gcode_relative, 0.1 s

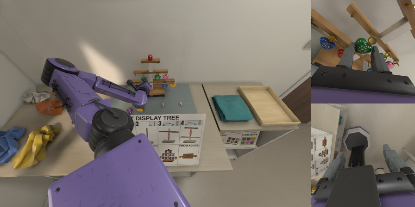R 385 -177 391, 0 0 -100, 0 -100 0, 94. L 365 618 174, 60 77 -21, 71 -38 60, 41. Base. Head 57 52. Camera 91 64 709, 34 52 -78, 84 -54 0

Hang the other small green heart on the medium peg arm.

T2 G91 G1 X2.0 Y4.7 Z-0.6 A0.1 B0.2 C0.8 S37.5
